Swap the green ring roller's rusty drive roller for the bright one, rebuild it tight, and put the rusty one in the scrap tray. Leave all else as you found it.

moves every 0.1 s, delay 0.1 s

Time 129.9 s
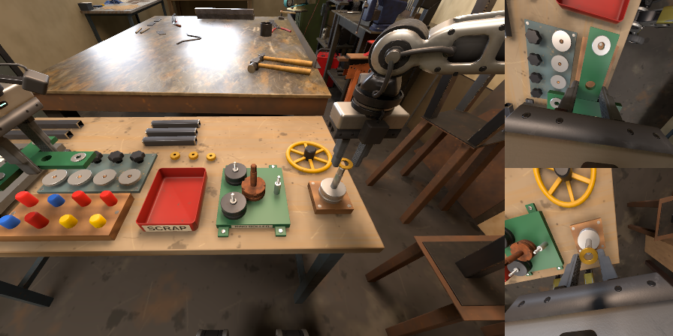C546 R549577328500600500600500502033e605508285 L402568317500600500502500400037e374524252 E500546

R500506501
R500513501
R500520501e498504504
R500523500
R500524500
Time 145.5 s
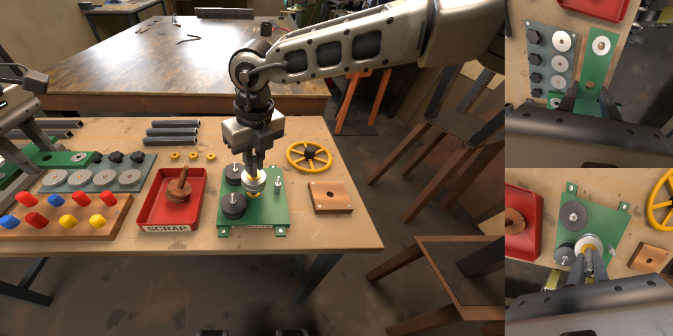C546 R500586330500600500586500552015e564510304 L402568317500600500502500400037e373524252 E500546

hold
hold
R500497499
hold
hold
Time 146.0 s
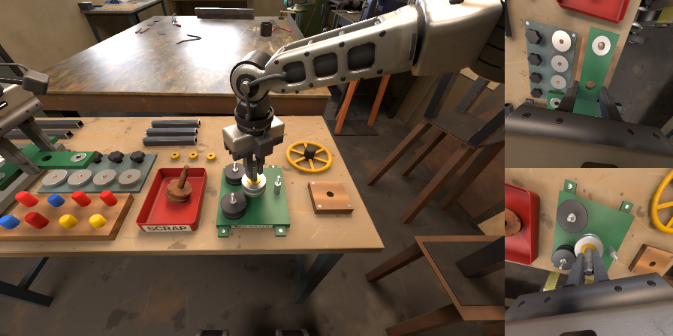C546 R500588330500600500586500551015e564510305 L402568317500600500502500400037e374524252 E500546

R500498499
R500499499
R500501499
R500502499
R500502499
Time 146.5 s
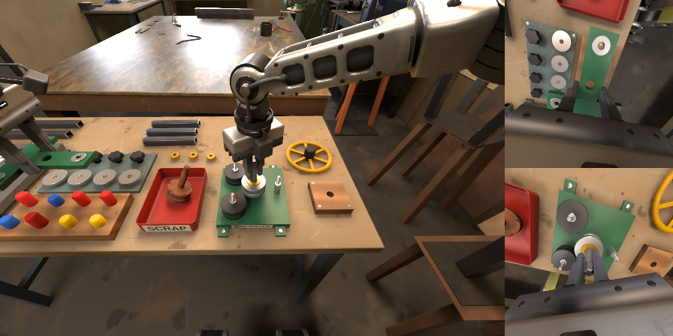C546 R500589329500600500586500551015e564511305 L402568317500600500502500400037e374524252 E500546

R501502500
R501502500
R501502500
R500502499
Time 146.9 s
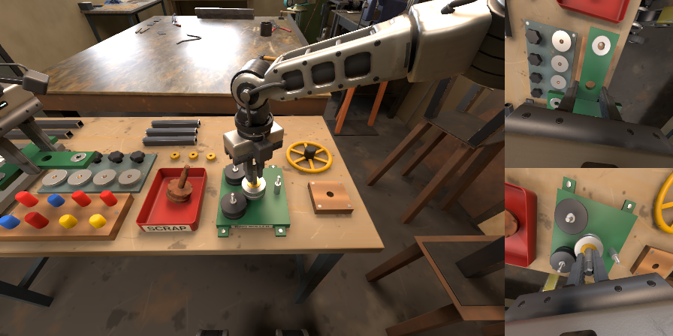C546 R500591329500600500586500551015e564512305 L402568317500600500502500400037e374524252 E500546

R500502499
hold
hold
R500501500500500500521
